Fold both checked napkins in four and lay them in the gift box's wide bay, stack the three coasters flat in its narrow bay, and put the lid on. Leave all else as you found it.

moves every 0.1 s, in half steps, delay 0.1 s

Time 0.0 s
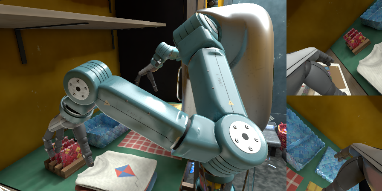C517 R499571504500600500411500546096t515488623i521606624m504606625e556530557 L453570352500600500589500454096t515512623i521394624m504394625e537552328

hold
B496500500
B484499500
B470497500
B456495500
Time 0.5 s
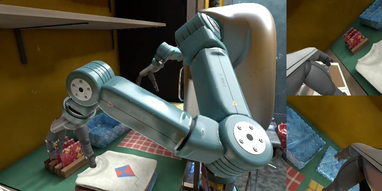C517 R504571502500600500411500546096t515488623i521606624m504606625e562530555 L458570350500600500589500454096t515512623i521394624m504394625e543552326

B447495500
B443495500
B443494501
B448495501
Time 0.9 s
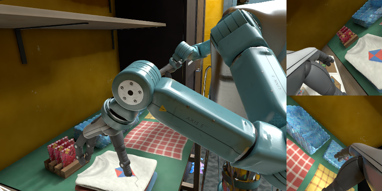C517 R527571492500600500411500546096t515488623i521606624m504606625e584530546 L482570340500600500589500454096t515512623i521394624m504394625e565552317

B457496500
B470497500
B485498500
B497495502
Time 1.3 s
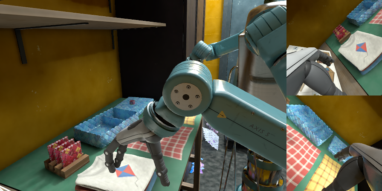C517 R541570487500600500411500546096t515488623i521606624m504606625e597530540 L496570335500600500589500454096t515512623i521394624m504394625e579552311

B502484506
B503468511
B503455516
B503447519
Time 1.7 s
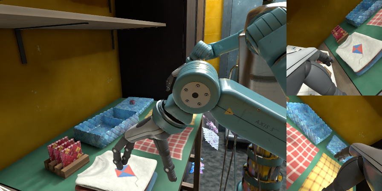C517 R543571496500600500410500543096t515488623i521606624m504606625e598530551 L502570342500600500590500457096t515512623i521394624m504394625e586552322

B503445520
B503450518
B502460515
B501474510
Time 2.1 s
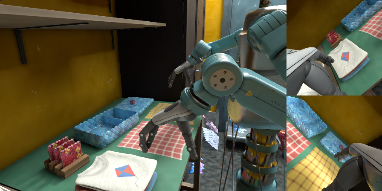C517 R547571513500600500408500538096t515488623i521606624m504606625e599530570 L515569357500600500592500462096t515512623i521394624m504394625e600552340

B501489504
hold
hold
hold
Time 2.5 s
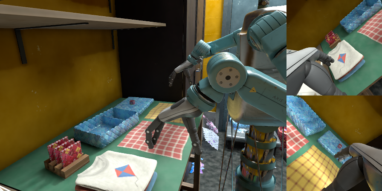C517 R547571514500600500407500537096t515488623i521606624m504606625e599530572 L516570358500600500593500463096t515512623i521394624m504394625e602552343

hold
hold
hold
R498502498t500502501i500498501m500497500 L500502502t500498501i500502501m500503500
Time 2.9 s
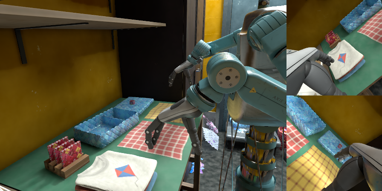C517 R548571514500600500407500538096t515488623i521606624m504606625e599530572 L516570358500600500593500463096t515512623i521394624m504394625e602552343

R498504498t500508501i500492501m500492500 L500502506t500492501i500508501m500508500
Rt500511501i500489501m500488500 Lt500489501i500511501m500512500
Rt500512500i500487500m500488500 Lt500488500i500513500m500512500
Rt500512500i500489500m500488500 Lt500488500i500511500m500512500
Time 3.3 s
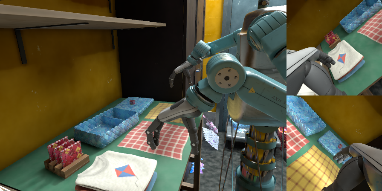C517 R547571514500600500407500538080t515499624i521594626m504595625e599531572 L516570359500600500593500463080t515501624i521406626m504405625e602552343

Rt500512500i500489500m500488500 Lt500488500i500511500m500512500
Rt500514500i500488500m500488500 Lt500486500i500512500m500512500
Rt500512500i500489500m500488500 Lt500488500i500511500m500512500
Rt500507500i500497500m500498500 Lt500493500i500504500m500502500
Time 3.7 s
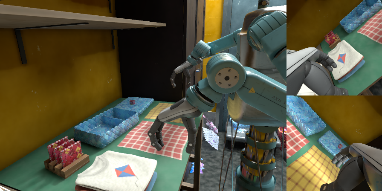C517 R547571514500600500407500538051t515514624i521579625m504580625e599531572 L516570359500600500593500463051t515486624i521421625m504420625e602552343

Rt500498500i500499500m500499500 L498502502t500502500i500501500m500501500
Rt500502500i500497500m500497500 L494506508t500498500i500502500m500503500
Rt501513498i500489499m500493499 L490510516502500498500t501487498i500510499m500507499
Rt500501500i500499500m500499500 L484516528506498496500t500499500i500501500m500501500
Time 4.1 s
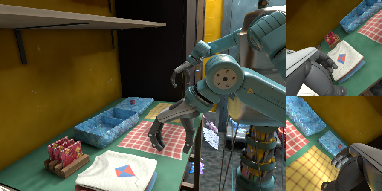C517 R547571514500600500407500538042t515519624i521575625m504576625e599531572 L515571361501600500593500463042t516481624i521425625m504424625e601552343

Rt500499500i500501500m500499500 L477522540506498496500t499500500i500499500m500501500
Rt499496501 L473526550506498496500i500497500e470516512
Rt500499500 L471530560506498496500t500501500
L469534570506498496500
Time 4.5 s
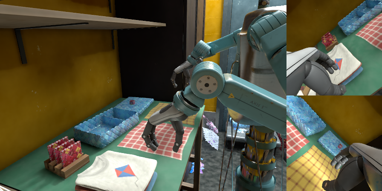C517 R547571514500600500407500538042t515518624i521575625m504575625e599531572 L510577371504600505593498464042t515481624i521425625m504425625e595555345

L467534578506498494500
L467534584506498496500
L471534590504500496500
L475534594e450508517
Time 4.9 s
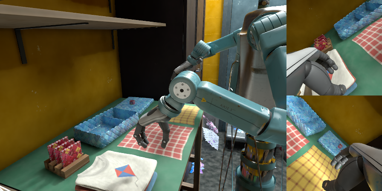C517 R547571514500600500407500538042t515518624i521575625m504575625e599531572 L503584389508599509593496465042t515481624i521425625m504425625e584557348

L477534594502500498500e450502513
L483534590500500500500e452500515
L487532586e452498517
L493530582498502504500e454496515
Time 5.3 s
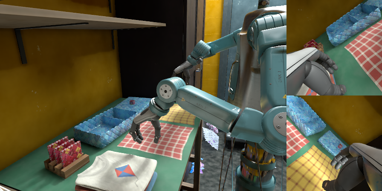C517 R547571514500600500407500538042t515518624i521575625m504575625e599530572 L499591408509599508593495465042t515481624i521425625m504425625e573557351

L495528574498502504500e456494513
L499528566496502504500e460492513
L501526558496502506500e462488511
L503526548496504506500e466488508
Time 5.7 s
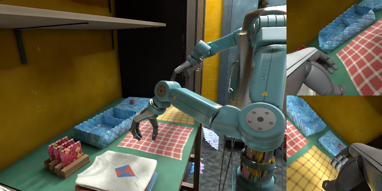C517 R547571514500600500407500538042t515518624i521575625m504575625e599530572 L498597422506600504593496463042t515481624i521425625m504425625e564556354

L503524538496504506500e470488506
L504520532498502506500e476488506
L506518524498502506500e480488504
R500500498 L506516518498502504500e484490504
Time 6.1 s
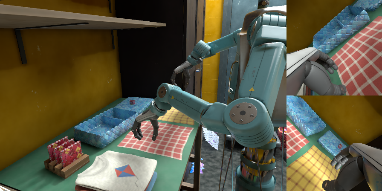C517 R547571514500600500407500538042t515518624i521575625m504575625e599531572 L499602429501600502592499462042t515481624i521425625m504425625e558553356

L504512512498502504500e486492502
L502508508e490494502
Le494496502
L500500502
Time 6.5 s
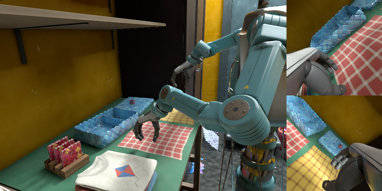C517 R547571514500600500407500538042t515518624i521575625m504575625e599531572 L499604431500600501592501461042t515481624i521425625m504425625e556552356

hold
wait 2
R500504496498498498500
R500508490494498496500
R502514480490496494500
